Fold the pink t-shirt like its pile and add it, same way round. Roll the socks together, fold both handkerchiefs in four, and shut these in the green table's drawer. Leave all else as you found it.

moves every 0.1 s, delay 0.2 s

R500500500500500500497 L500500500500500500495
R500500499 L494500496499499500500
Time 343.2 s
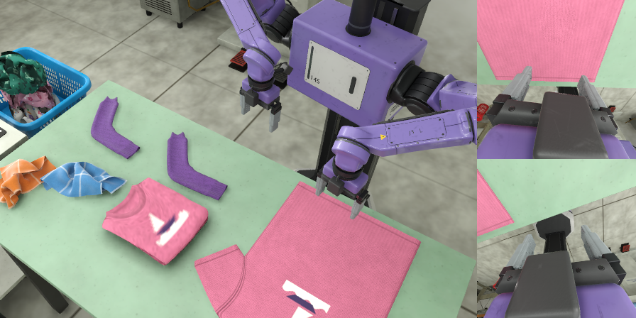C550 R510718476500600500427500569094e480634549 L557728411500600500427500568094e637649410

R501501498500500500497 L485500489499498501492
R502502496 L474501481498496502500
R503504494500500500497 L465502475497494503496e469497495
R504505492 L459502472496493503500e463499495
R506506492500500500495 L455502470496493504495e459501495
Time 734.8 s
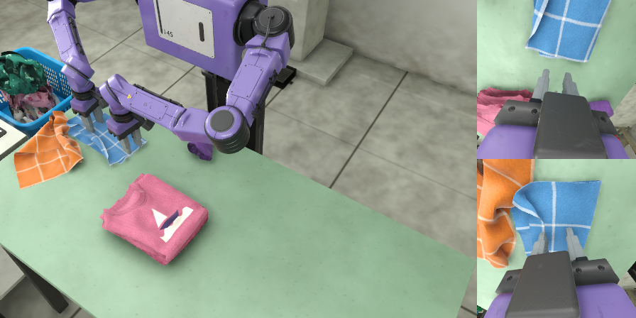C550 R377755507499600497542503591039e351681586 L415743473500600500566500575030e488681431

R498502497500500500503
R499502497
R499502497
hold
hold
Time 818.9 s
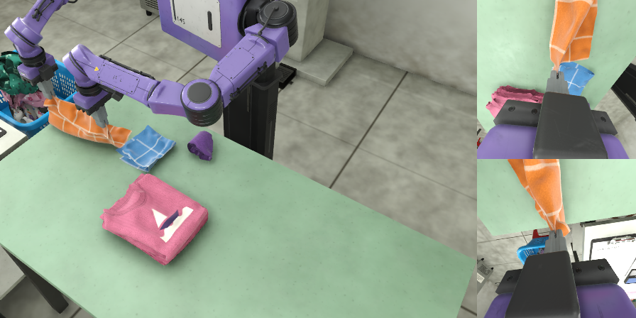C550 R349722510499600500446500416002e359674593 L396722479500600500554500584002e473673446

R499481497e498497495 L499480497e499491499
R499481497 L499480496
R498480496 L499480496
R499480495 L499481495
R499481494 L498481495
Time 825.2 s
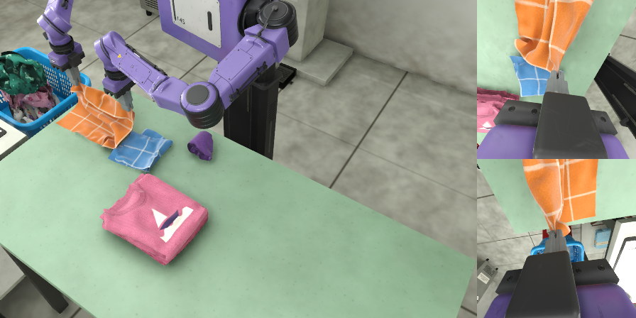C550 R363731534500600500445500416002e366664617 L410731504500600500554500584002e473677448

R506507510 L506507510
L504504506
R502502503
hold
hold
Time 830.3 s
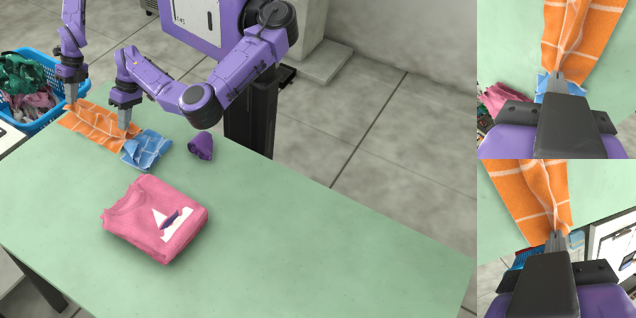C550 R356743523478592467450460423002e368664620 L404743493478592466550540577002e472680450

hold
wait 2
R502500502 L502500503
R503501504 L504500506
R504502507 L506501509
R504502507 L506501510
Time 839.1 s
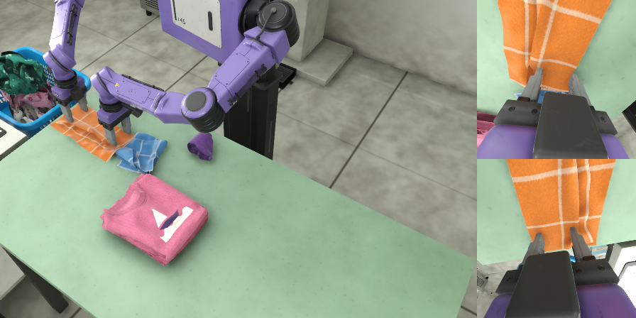C550 R359754520497600496445495416054e363679604 L400754494497600495555505583054e472686453

R498502498500500500500
Re502505500
Le500503502
R500502500
hold
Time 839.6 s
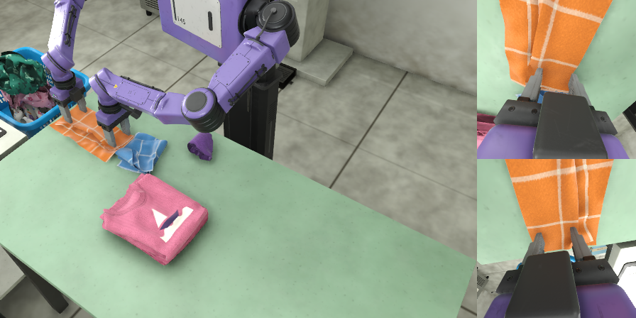C550 R359754520497600496445495416054e363680603 L399754493497600497555504583054e473687453

hold
hold
R499502499500500500505 L499502498500499500505
R499502498501500499511 L499502498500499500510
R498503497 L498502497500500499500
R498503496501500499505 L498502496500500499505
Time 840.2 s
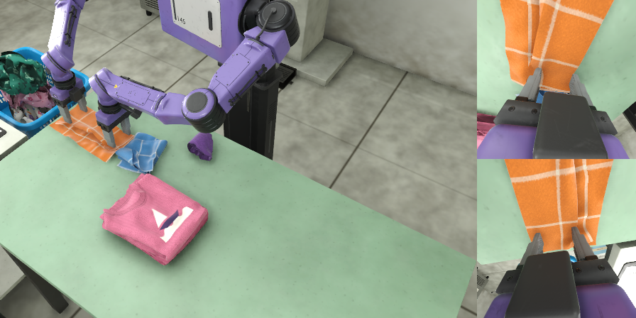C550 R359754519498600497446496416065e363680603 L399754492497600497555504584064e473687453

R497502496 L497502495
R497502496500500500505 L498502496501500500505
R497502496500500500500 L498502496
R497502497500500500504 L498503496501500500505
R497502497 L498502495
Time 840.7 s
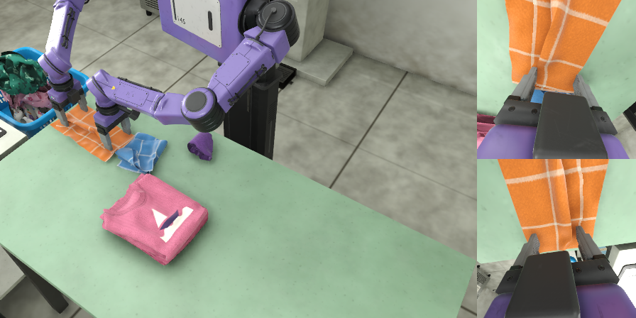C550 R358755518499600499446498416075e363681600 L398755491498600498555502584074e473687453

R498502497500500500505 L498502496500500499505
R498502496 L497502496
R497502496500500500505 L497502496500500500505
R497502496 L497502495
R497502496499500501505 L498502495500500500505
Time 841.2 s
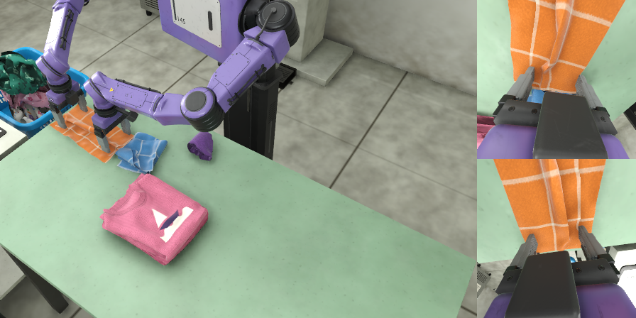C550 R357755517499600499446499416090e363681599 L397755490499600499555501584089e472686454

L498502496499500500500
R498502497 L499502497
hold
hold
L499502498
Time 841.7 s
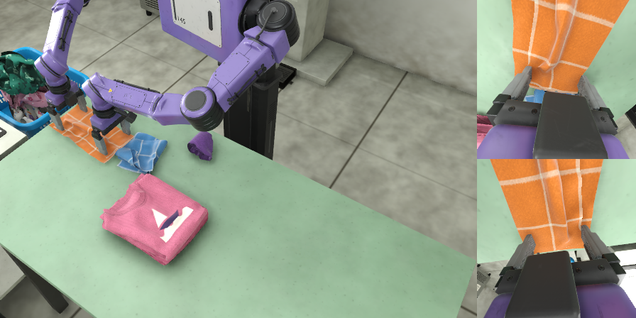C550 R356755516499600499446499416094e363682598 L397755489499600499555502584094e472686454

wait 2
R499498499 L500499498500500500500
R499494499500501500500 L500495498e501501499
R499489499 L500490499
R500485500 L500486500
R500484501 L500482500501500500500
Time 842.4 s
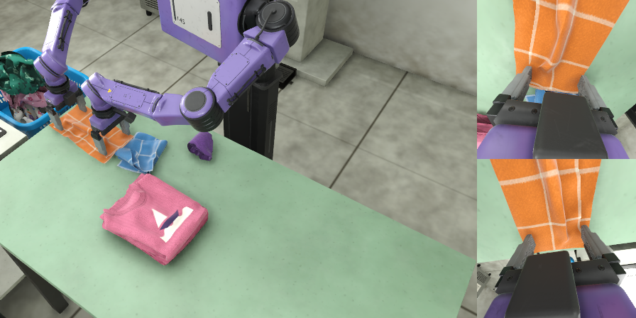C550 R356753515499600500445499416094e362681598 L397753488500600499555501584094e472686453

R500485501501499499500 L500481500
R500489500 L500480500e499492496
R500492499501500499493 L500480500e499492496
R500495499 L503478498500499499500e501491494
R500497500500500500491 L508476496500497499500e505488490
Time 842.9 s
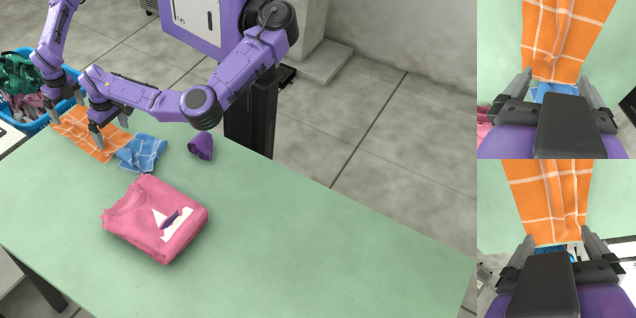C550 R356747515500600500445500416087e362679598 L397745488500600500555500584094e472682451

L517473492500495500500e512486483
R501500500500500500492 L526471488500492500500e520483476
L534469484500490500500e526481472
R501500499500500500496 L540468481501488499500e533480470
L543470478501486499500e537478471
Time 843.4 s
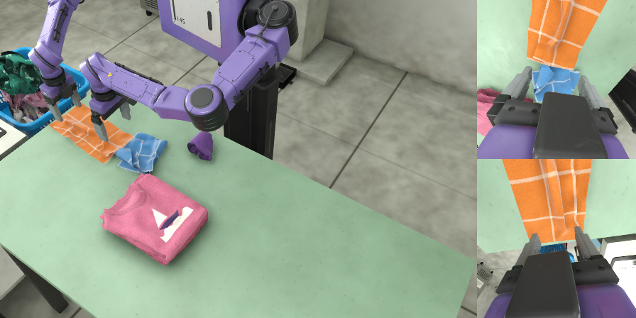C550 R356747515500600500445500416070e362679598 L405733485499600500547501588094e478676443

R502500499500500500496 L544473477500485499500e540478473
R504500499 L542479478500485499500e539481478
R506500498500500501496 L539484479500485499500e540485481
R507500498499500501500 L535490480500485499500e536489486
R509501497499500501496 L533494480500485499500e535492489
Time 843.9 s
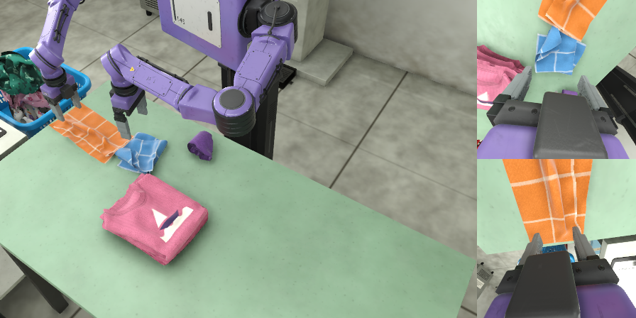C550 R357746515500600500445500416058e361679598 L423721475499600500527500596094e496667431

R510501497 L532497480500484499500e536494491
R512501496499500500496 L531498480500483499500
R513501495 L532498479500481499500
R513501495499500500496e501506497 L532498479501480499500
R514501495499500501500 L532498480501479499500
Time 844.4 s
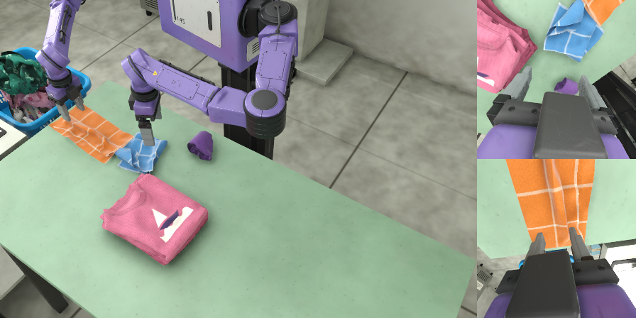C550 R362747513499600499445499416050e362679597 L438719466499600500501500600094e513664427

R515501495499500501496 L531498480500478499500
R515500495 L530498481500478499500e537495502
R515501495499500500496 L530498481500478500500e537497505
R515501495499500501500 L529499482500478500500e537497506
R515501495499500501496 L527499483500478500500e534496507
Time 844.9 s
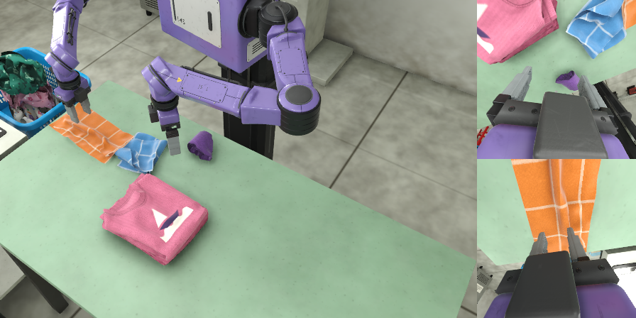C550 R368747511498600497445497416038e362681595 L452718456500600500468500595094e531661427

R515501496 L525499484500480499500
R514501495499500500496 L523499485500481499500
R513501495 L521499486500482499500
R512501496499500500496 L519500488500483500500
R511501497 L516500489500486500500
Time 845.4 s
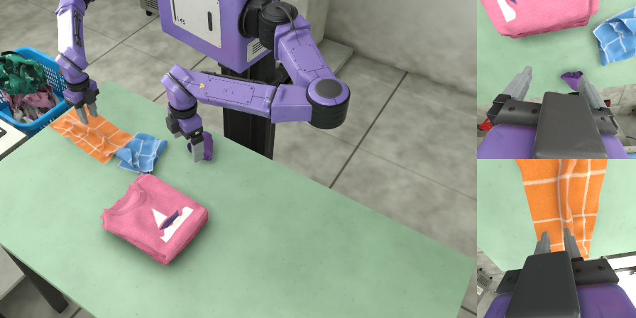C550 R375748509497600496445495417030e362683593 L463718449500600500439500580094e545659430

R510501497499500501500 L514500492500488500500
R507500498 L509499495
L504500498500496499500
hold
hold
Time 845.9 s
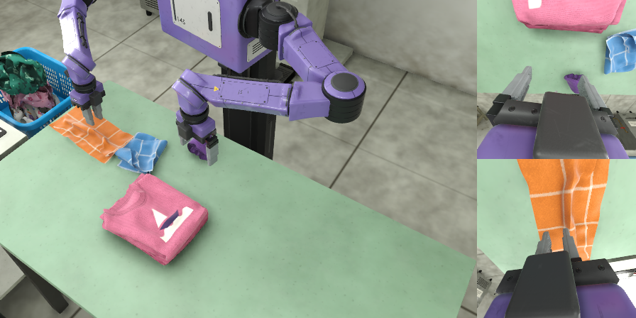C550 R379748507496600495445494417026e362684592 L468718446500600500427500569094e551658433

hold
R498500497501500499508
R497500494501500499515
R495501492501500499500e501504491
R494501491502500499508e501505491
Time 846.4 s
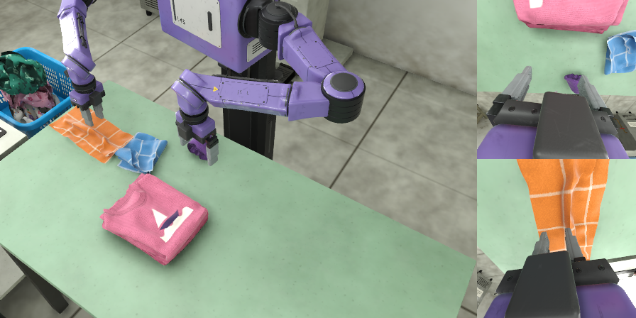C550 R378748507497600496445495417041e362684590 L468718446500600500427500568094e551658433

R494501491e501505490
R495501492502500499507
R496501493
R497502495
R498504497
